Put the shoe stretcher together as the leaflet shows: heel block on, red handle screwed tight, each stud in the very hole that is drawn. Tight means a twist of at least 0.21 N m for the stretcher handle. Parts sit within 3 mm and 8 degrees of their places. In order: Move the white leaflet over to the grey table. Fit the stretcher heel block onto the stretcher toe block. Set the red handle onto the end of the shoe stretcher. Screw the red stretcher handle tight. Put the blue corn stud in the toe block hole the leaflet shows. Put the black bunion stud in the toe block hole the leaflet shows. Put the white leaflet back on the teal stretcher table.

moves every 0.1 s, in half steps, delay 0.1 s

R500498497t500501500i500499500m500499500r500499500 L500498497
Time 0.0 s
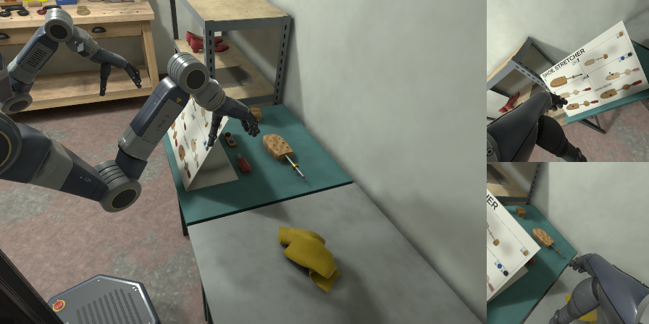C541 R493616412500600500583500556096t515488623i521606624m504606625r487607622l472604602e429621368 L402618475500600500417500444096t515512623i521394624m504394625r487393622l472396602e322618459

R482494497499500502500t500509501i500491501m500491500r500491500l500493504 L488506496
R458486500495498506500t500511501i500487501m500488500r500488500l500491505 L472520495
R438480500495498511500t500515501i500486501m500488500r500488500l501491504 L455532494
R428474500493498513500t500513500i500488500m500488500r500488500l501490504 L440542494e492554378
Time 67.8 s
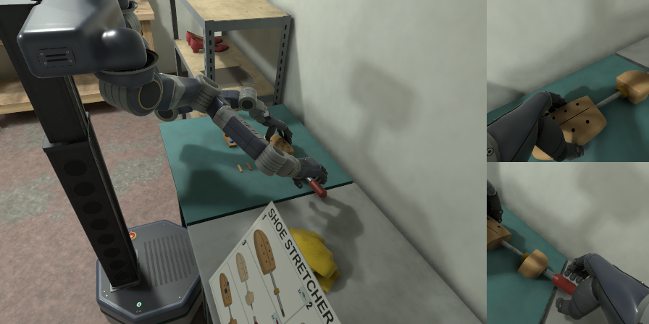C541 R558672428527595514586469542045t521520625i521581625m504578626r488577622l473578609e470611457 L540681487510597477408500462076t516497624i521406626m504406625r487408622l472408608e433646497

Rt552547479i504551485m500551496r498534498l495515497
Rt541563462i505554475m500567481r496553487l492525492
Rt505566454i504535479m501557475r496553477l490534483 Lt500449489i499530499m501513499r501506500l501501500
Rt487546467r497534479l493527482
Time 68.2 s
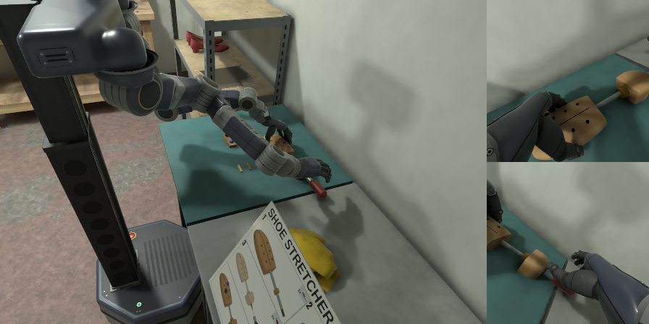C541 R558672428527595514586469542038t569590584i526638603m504647608r483634607l464609598e470611457 L540681487510597477408500462076t516497624i521406626m504406625r488408622l472408608e433646497

Rt487522484i501507493m501511490l496517487
Rt492507496i500505495r499506494l498508493
Rt514492501l499504495
Rt519491497l499502497
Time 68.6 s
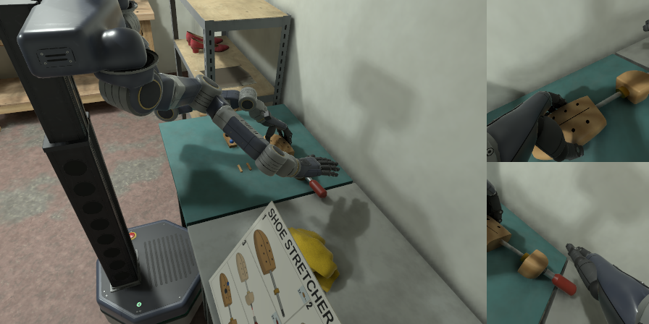C541 R558672428527595514586469542034t564600575i527643597m505654602r482644598l461621587e470611457 L540681487510597477408500462076t516497624i521406626m504406625r488408622l472408608e433646497

Rt520489497r500501499
Rt519488495
Rt518487495
Rt515487495
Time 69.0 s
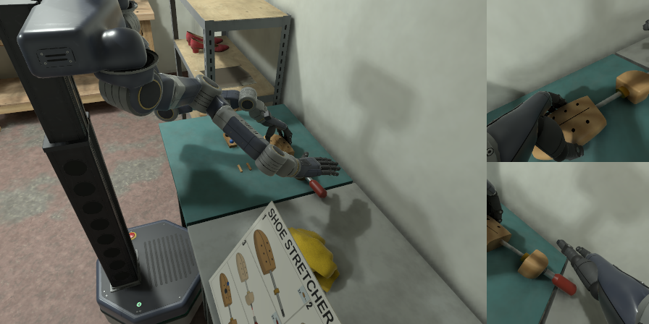C541 R558672428527595514586469542048t588585569i527643597m505654602r482645597l460622586e470611457 L540681487510597477408500462076t516497624i521406626m504406625r488408622l472408608e433646497

Rt514486495
Rt515482494
Rt516480494
Rt514479494
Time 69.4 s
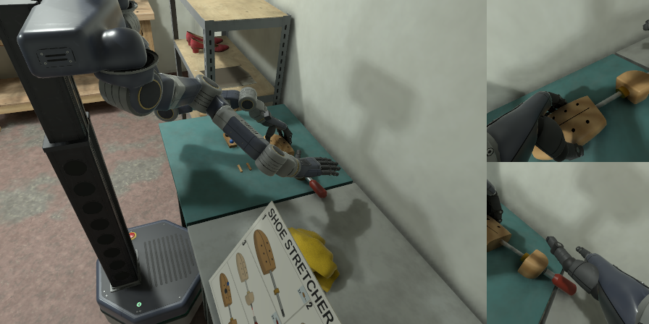C541 R558672428527595514586469542065t603568564i527643597m505654602r482645597l460622586e470611457 L540681487510597477408500462076t516497624i521406626m504406625r488408622l472408608e433646497

Rt512479493
Rt511479490
Rt509478490
R496500499t507478489
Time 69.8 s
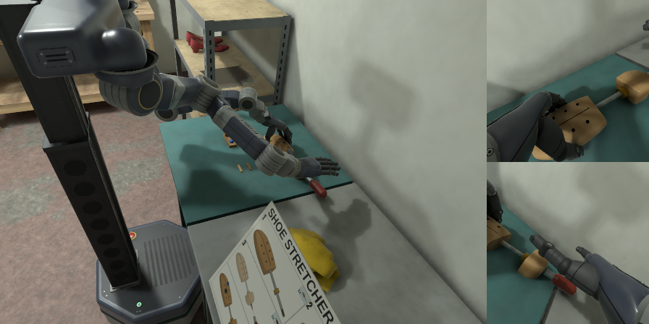C541 R558672428527595514586469542093t619540552i527643597m505654602r482645597l460622586e470611457 L540681487510597477408500462076t516497624i521406626m504406625r488408622l472408608e433646497

R488512493t505478488 Ll499501500
R476528484501502498500t503477488
R468542479499502497500t502477487
R460550476t500480488e484530487
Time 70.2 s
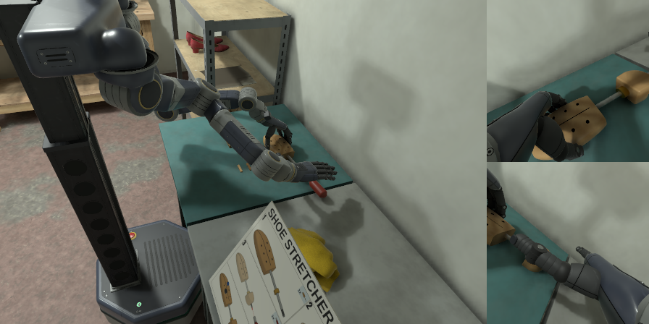C541 R554678425528595513586469541096t623516540i527643597m505654602r482645597l460622586e468615456 L540681487510597477408500462076t516497624i521406626m504406625r488408622l472409608e433646497

R465544480t500486491e489524489
R474532485t499491496e491518490
R486518492
hold
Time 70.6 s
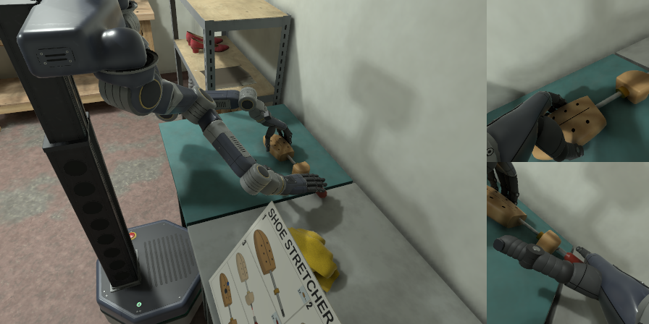C541 R549685421528595513586469541096t623506534i527643597m505654602r482645597l460622586e465619454 L540681487510597477408500462076t516497624i521406626m504407625r488408622l472408608e433645497

Lt499449488
hold
R496498500
R493510497
R491522494
R497530497
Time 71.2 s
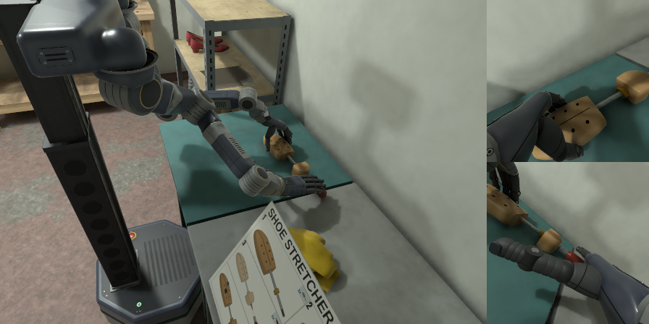C541 R548687421528595513586469541096t623504534i527643597m505654602r482645597l460622586e465621453 L540681487510597477408500462076t515497624i521406626m504406625r488408622l472408608e433645497

R506532502
R514526508
R523524511m500498502e520500493
R527524513i500496504m500498502e524496492
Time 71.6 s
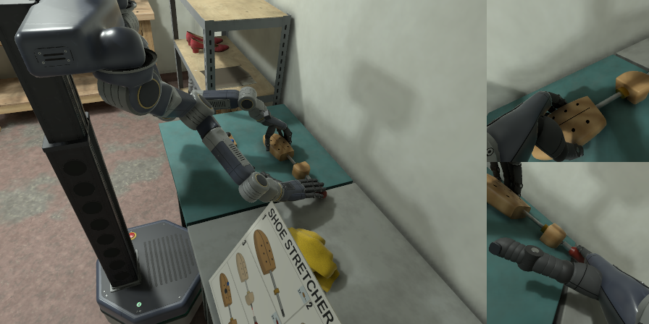C541 R550692422531594514585466541096t623504533i527647593m505656599r482648594l460622586e467622451 L540681487510597477408501461076t515497624i521406626m504406625r488408622l472408608e433645497

R527522513i500496505
R525522512
R525522512i500497504m499500500r500496504
R525520512
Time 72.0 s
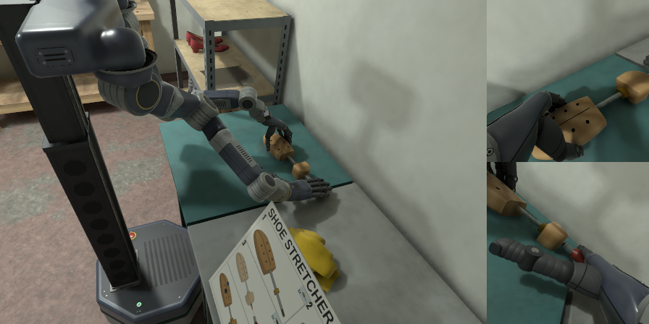C541 R558695426531594514585466541096t623504533i527647593m505655600r482647594l460622586e470622449 L540681487510597477408500462076t515497624i521406626m504406625r488408622l472408608e433645497

R526520510r500498503
R528520511m500499502r500501500e526494489
R528520511e528492490
R522504509i500498502m501499502r500497503
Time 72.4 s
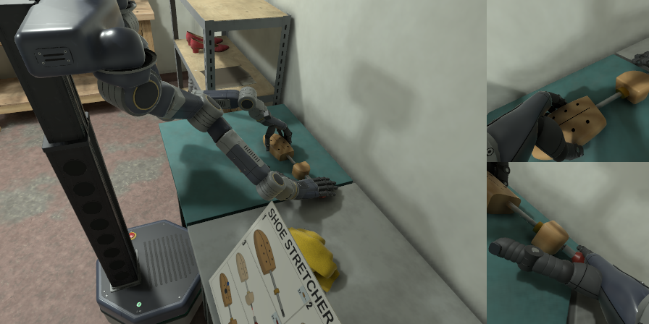C541 R564696429530594514585467541096t623504533i527645595m504656600r482648594l460622586e474621447 L540681487510597477408500461076t515497624i521406626m504406625r488408622l472408608e433645497

R512482503i500499501
R485462490m500499501
R451452478e474486526
R422456465e464494526
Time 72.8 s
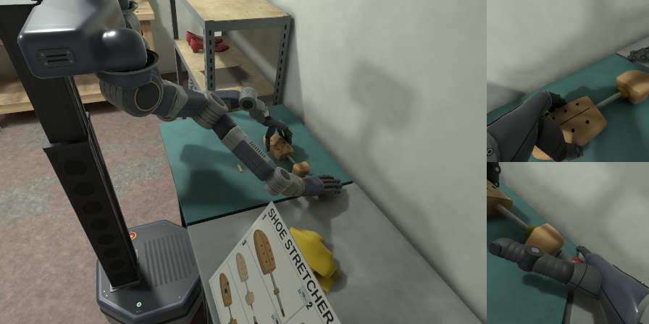C541 R561690427528595513586469541096t623503533i527644596m505654602r482645598l460622586e472618451 L540681487510597477408500462076t515497624i521406626m504406625r488408622l472408608e433646497

R412468461e460504519
R435494470e474510507
R466518482
R491532494
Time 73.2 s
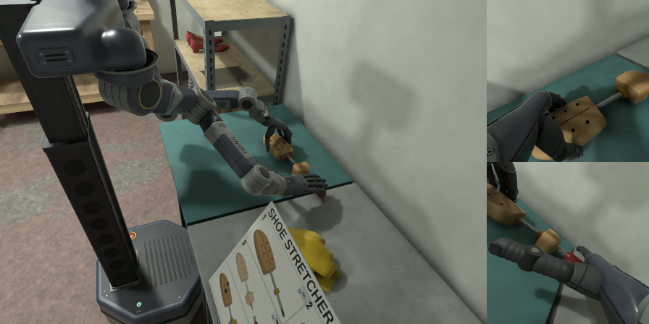C541 R548687421529595513585468541096t623503533i527644596m504654602r482645598l460622586e466620453 L540681487510597477408500462076t515497624i521406626m504406625r488408622l472408608e433646497

R505534504
R514526508
R522524511i500498503
R527522513m500499501
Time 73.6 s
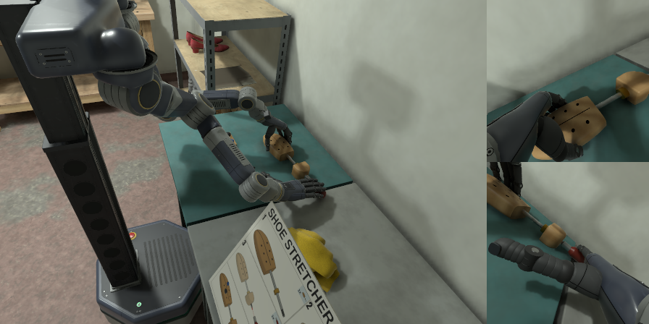C541 R551692422530594514585467541096t623503533i527647592m504656599r482648594l460622586e467622451 L540681487510597477408500461076t515497624i521406626m504406625r488408622l472408608e433646497

R527522513i500497504m500498502e523494492
R525520512
R526520510
R528520511
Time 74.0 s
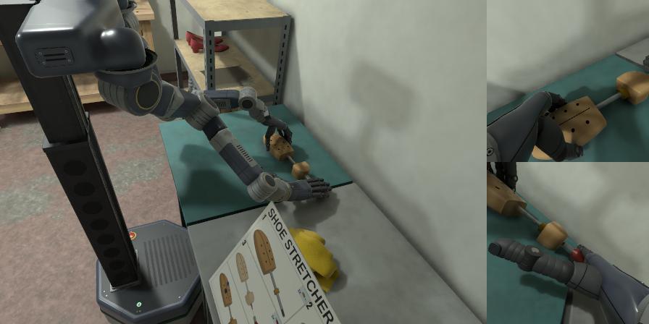C541 R557695426530594514585467541096t623503533i527647593m504655600r482647595l460622586e470622449 L540681487510597477408500462076t515497624i521406626m504406625r488408622l472408608e433645497

R527518513r500499502
R527520513i500498503
R526518510
R522502509e523486496
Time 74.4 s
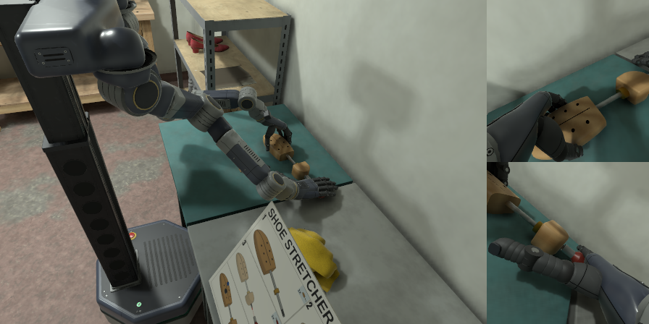C541 R564696429530594514585467541096t623503533i527646594m504654601r482647596l460622586e474621447 L540681487510597477408500461076t515497624i521406626m504406625r488408622l472408608e433645497

R513482505m500499501 Lt501449488i499531498l501501500
R484462492
R449450476
R422456465e464496525
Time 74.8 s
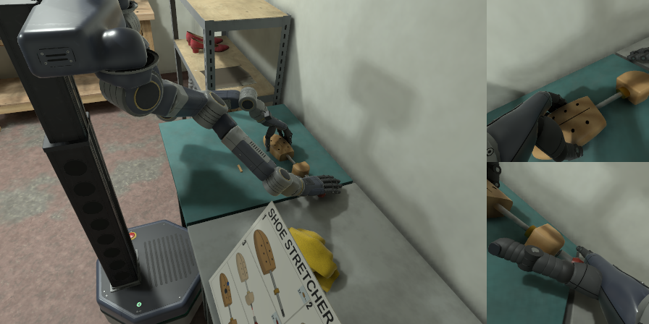C541 R563691428528595513586469541096t623503533i527644596m504653602r482645597l460622586e472619451 L540681487510597476408500462076t514497624i521406626m504407625r488408622l472408608e433646497

R412468461e464500520
R436494470e476508508
R468520483
R491532494
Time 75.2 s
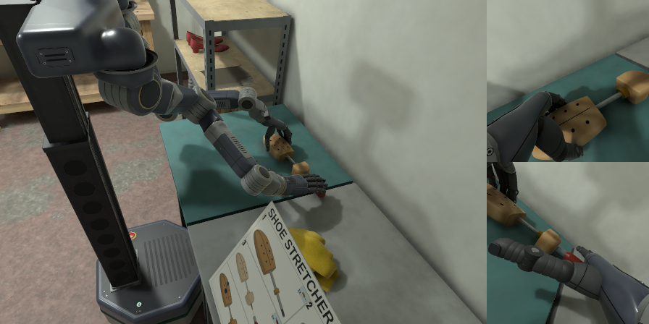C541 R548688421529595513586469541096t623503533i527644596m504653602r482645597l460622586e466620453 L540681487510597477408500462076t515497624i521406626m504407625r488408622l472408608e433646497

R504532501
R514526508r500499501
R522522511
R527522513m500499501
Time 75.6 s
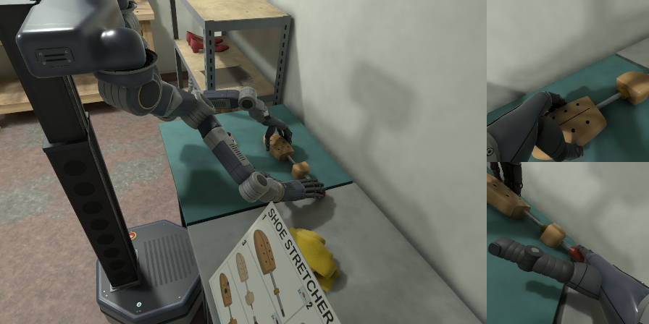C541 R551692423530594514585467541096t623503533i527647592m504655600r482648594l460622586e467622451 L540681487510597477408500462076t515497624i521406626m504407625r488408622l472408608e433645497

R527522513e523496492
R525520512e524494492
R525520512i500497504m500499502e522496489
R527520513r500497503e522496489
